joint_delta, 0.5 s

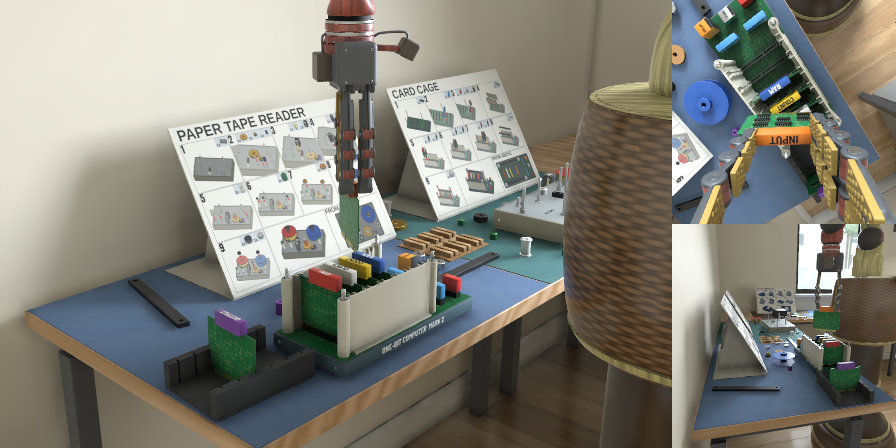R joints -34 17 28 109 0 25 -19, 422 269 254, 0 0 -100, -79 61 0, 52. Torso joints 361. Base. Camera -224 1118 538, 59 -74 -32, -79 -62 -1

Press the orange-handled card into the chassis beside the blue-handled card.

R553474527546491455161491 B500500500
